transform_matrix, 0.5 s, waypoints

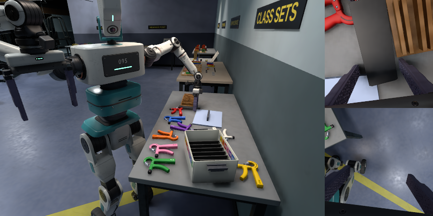R 291 -370 386, 0 0 -100, 0 -100 0, 128. L 143 655 16, 3 -6 -100, -45 89 -7, 89. Base. Camera 889 -494 606, -64 65 -40, 72 70 -1
right matrix: 1.000 -0.001 0.001 0.291 -0.001 -1.000 0.001 -0.370 0.001 -0.001 -1.000 0.386; gripper: 0.128
left matrix: -0.890 -0.455 0.030 0.143 -0.456 0.888 -0.061 0.655 0.001 -0.068 -0.998 0.016; gripper: 0.089
base: 0.000 0.000 0.000

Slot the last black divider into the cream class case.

right matrix: 1.000 -0.001 0.001 0.291 -0.001 -1.000 0.000 -0.369 0.001 0.000 -1.000 0.386
left matrix: -0.889 -0.456 0.029 0.143 -0.457 0.887 -0.066 0.655 0.004 -0.072 -0.997 0.014; gripper: 0.044
